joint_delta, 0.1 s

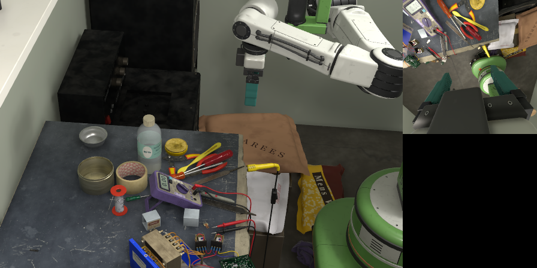R joints -109 92 79 132 -99 -97 -21, 531 204 1051, 0 0 -100, -5 -100 0, 94. Torso joints 407. Camera 600 1589 1996, 3 -78 -62, -100 -7 4

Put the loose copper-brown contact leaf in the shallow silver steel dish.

R494471549435561513637491 T501
